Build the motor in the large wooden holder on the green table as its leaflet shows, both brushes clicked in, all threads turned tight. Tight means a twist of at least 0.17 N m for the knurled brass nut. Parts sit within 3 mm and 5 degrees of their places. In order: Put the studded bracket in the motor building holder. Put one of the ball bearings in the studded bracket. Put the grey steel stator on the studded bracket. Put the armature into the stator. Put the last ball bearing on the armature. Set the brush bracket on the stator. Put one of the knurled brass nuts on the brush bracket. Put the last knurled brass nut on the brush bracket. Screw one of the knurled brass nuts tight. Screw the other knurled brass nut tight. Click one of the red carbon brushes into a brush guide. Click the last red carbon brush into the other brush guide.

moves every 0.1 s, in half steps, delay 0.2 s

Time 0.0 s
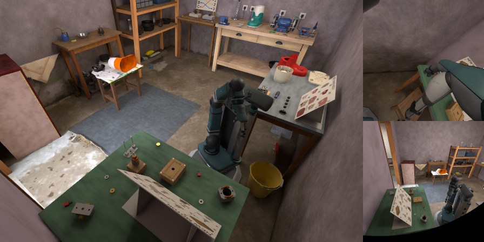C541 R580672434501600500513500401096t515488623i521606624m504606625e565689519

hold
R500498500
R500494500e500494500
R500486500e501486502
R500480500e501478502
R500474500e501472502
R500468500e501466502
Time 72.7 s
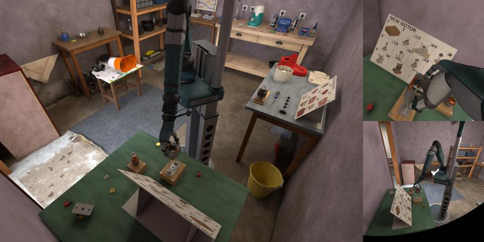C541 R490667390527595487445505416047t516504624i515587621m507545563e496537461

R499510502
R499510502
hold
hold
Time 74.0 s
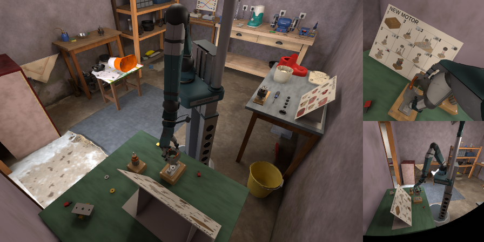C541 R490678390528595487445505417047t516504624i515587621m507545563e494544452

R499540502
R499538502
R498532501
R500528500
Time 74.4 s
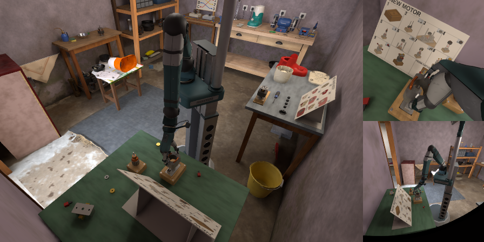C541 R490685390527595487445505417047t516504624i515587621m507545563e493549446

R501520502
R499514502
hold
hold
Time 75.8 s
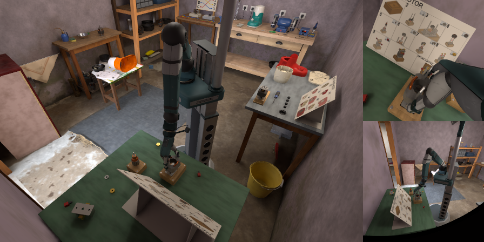C541 R490692390527595487445505417059t516496625i515597626m507544566e492555440

R499492502
R495482504m500501503
R489464505500502500500
R486452508500504500500i500504498
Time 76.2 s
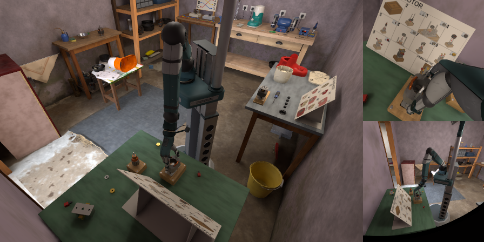C541 R490690391527595487445505417058t515496625i515593627m507543573e492554441

R486452508500504500500i500504498
R489460507i500504498
R495478504500502500500
R498492501
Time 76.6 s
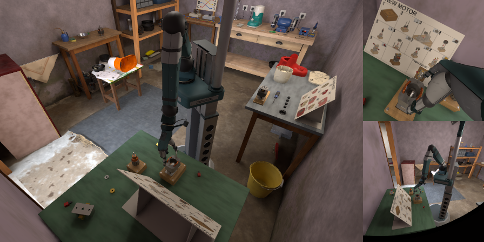C541 R487682392527595486443504418057t515496625i515593627m507544574e492548447

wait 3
Rt500499500i500506498
Rt500497500i500508498
Rt500494499i500511497
Rt500494499i500510497
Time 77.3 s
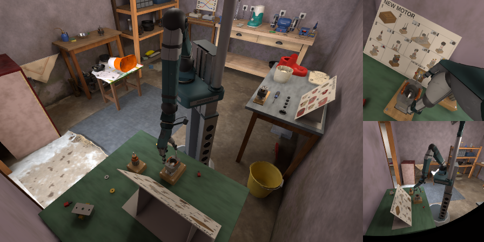C541 R487680392527595486442504418059t515495625i515594627m507544574e492545450

Rt500496499i500507498
Rt500498499
hold
hold
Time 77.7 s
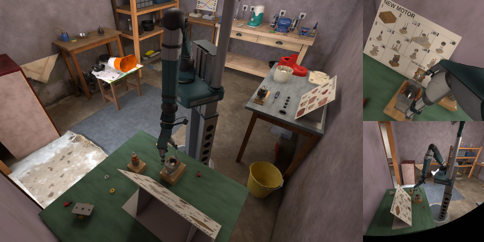C541 R487680392527595486442504418069t515489623i515603625m507544574e492545450

R494498500501496504500t500510501i500495501
R487496497500492508500t500517502i500489502
R477496498500488515500t500516501i500486501
R468496498501482520500t500513500i500487500
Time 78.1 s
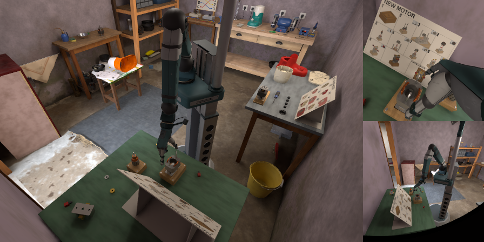C541 R487680392526596487443504418068t515490623i515604624m507544574e492545450

R456498499502474529500t500512500i500489500
R446500500503470534500t500514500i500488500
R437500505505464542500t500512500i500488500
R427500507505460548500t500503500i500489500
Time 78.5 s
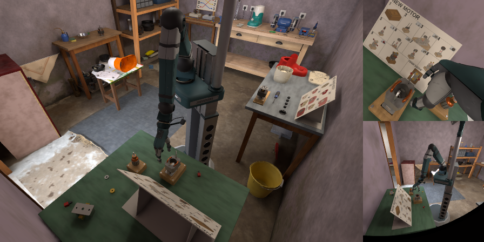C541 R478680392511599491457496410038t515511624i515585625m507544574e488545451

R424502510508458552500t500501500i500495500
R425506512510460551500t500502500i500496500
R431506514511464547500t500499500i500499500
R440504516509470541500t500506499i500492499m500500499
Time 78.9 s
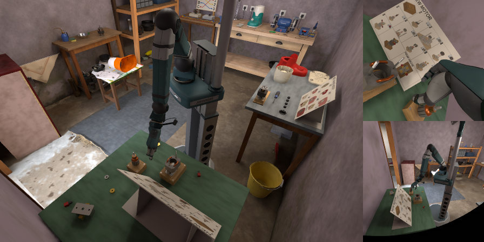C541 R462680393479597494488491401025t515519625i515574625m507544574e483547451

R452504515507476533500t500501500i500499500m499500500
R462506512507482527500t500507499i500494499m500500499
R472506510505488519500t500499500i500503500m500500501
R481504507503492512500t500499500
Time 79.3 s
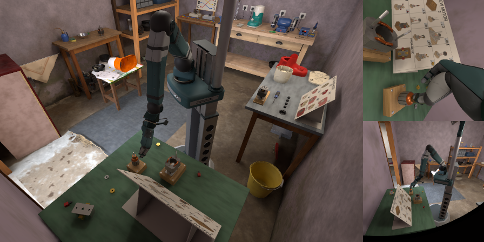C541 R451681396456590493508496400019t515522624i515569625m506544574e479548451

R491502505502496506500
hold
hold
hold
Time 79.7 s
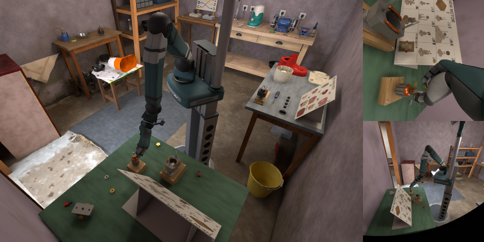C541 R447681397448585492515500401020t515522624i515572625m506543574e477549450

R490506501500502500500
R481514499500504500500
R479526498500504500500
R483530498500504500500
R490528501
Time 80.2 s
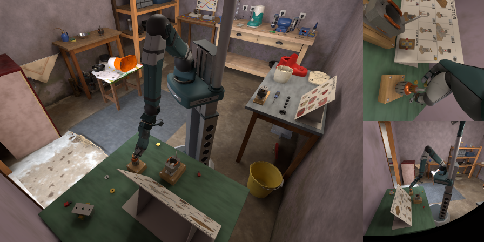C541 R444683397448585493513500401021t515522624i515572625m506544574e476551450

R494520500
hold
hold
hold
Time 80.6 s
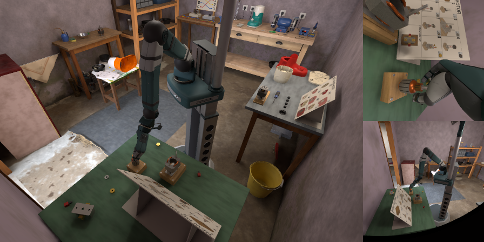C541 R442689397447585494512500401021t515522624i515572625m506544574e472556446

Rt500511500i500489500
Rt500512500
Rt500511500i500489500
Rt500503499i500497499m500500499
Rt501507497i501492497m500500497
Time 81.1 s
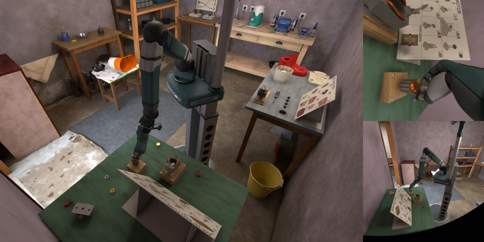C541 R442689397447585494512500401010t515529624i515565625m506544574e472556446

Rt501513495i502487495
Rm500500497
Rt501514496i502487496m500500497
Rm500500497
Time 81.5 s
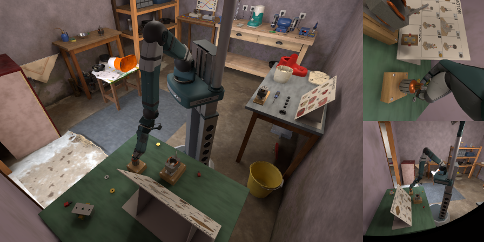C541 R442689397447585494512500401006t515532623i515562625m507544571e472556446

Rm500500497
Rm500500497
R500492500
R500478500m500500497
R500464500
R500458500m500500497
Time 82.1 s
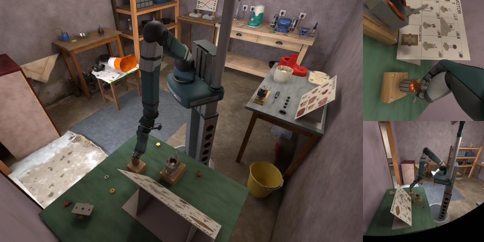C541 R442688397448585494512500401006t515532624i515562625m507544567e473554447

R501456502
R502460501
R513464503500498500500m500501499
R528464503500494500500
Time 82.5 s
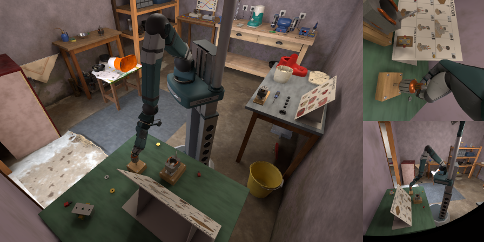C541 R442679397447585494512500401006t515532624i515562625m507544564e476548453

R549456503500490500500
R569444502500486500500
R586440495500480500500
R596446486500478500500
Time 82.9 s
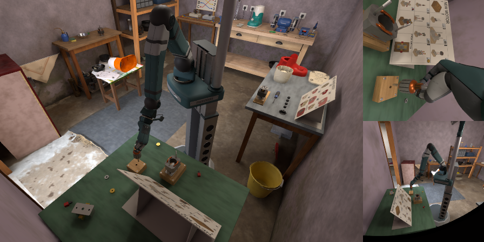C541 R448673397448585492516500401006t515532624i515562625m507545563e481543457

R601458481500476500500
R606468478500474500500
R608478479502474499500
R605486484502474499500
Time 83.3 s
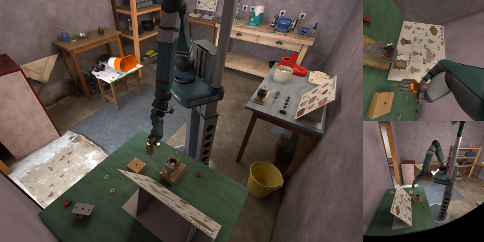C541 R466662395449585483531500405006t515532624i515562625m507545563e492535465

R590496488499478498500
R566506492499484498500
R540508495499490498500
R520504499
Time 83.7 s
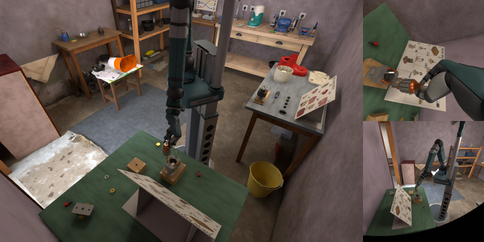C541 R488659391453585475549501413006t515532624i515562625m507545563e500533467

hold
hold
hold
hold
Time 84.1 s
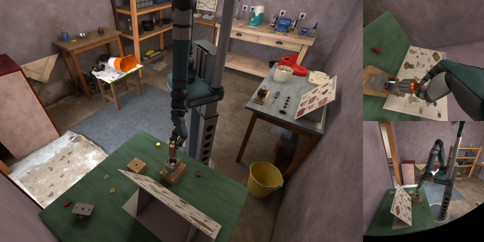C541 R492660391454585473551500414006t515532624i515562625m507545563e501534466

R500514500
R498530501
R498540501
R498542501
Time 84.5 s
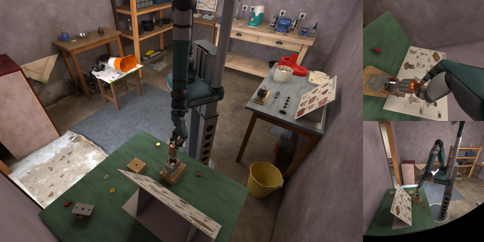C541 R492662391455585473551500414006t515532624i515562625m507545563e501536463

R501540502
R501536502
R501528502
R498520501
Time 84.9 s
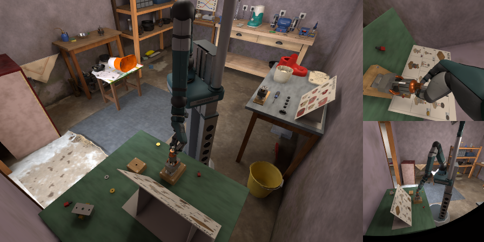C541 R492671391455585473551500414006t515532624i515562625m507545563e500541454

R498514501
R501514502
R501514502
R500512500
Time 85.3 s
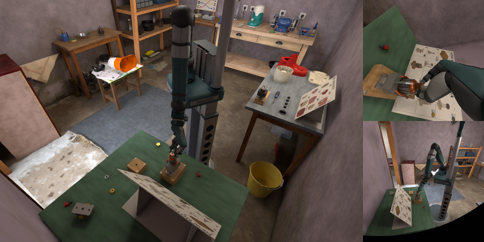C541 R491675391454585474551500414006t515532624i515562625m507545563e500543451

R500506500
hold
Rt500513496i503486495
R501498502500500500500
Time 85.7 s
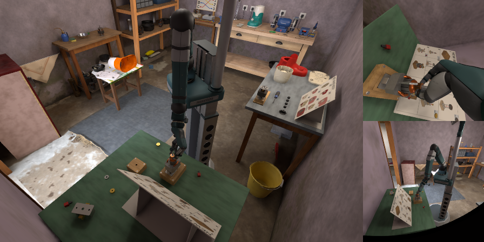C541 R491678390454585473551500414006t515532624i515562625m507545563e499545449

hold
hold
hold
R498510501
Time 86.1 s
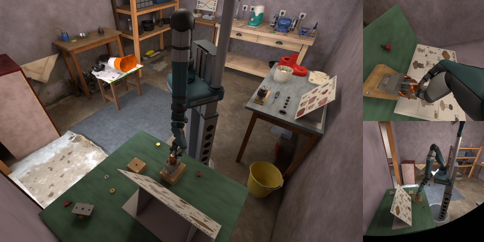C541 R492678391455585473551500414006t515532624i517562625m507545563e499545449

R498522501
R500526500
R500520500
R501514502
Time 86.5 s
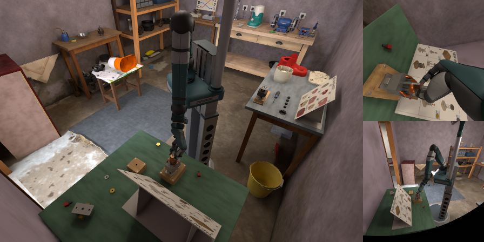C541 R491680391454585473551500414006t515532624i517562625m507545563e499547447

R499510502
R501506502
hold
hold
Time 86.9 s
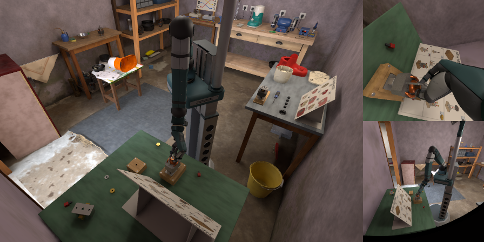C541 R491684391454585473551500414006t515532624i517562625m507545563e499550443

hold
R498500501t501510497i500490497
Rt500503499i500497499
Rt500499500i500501500
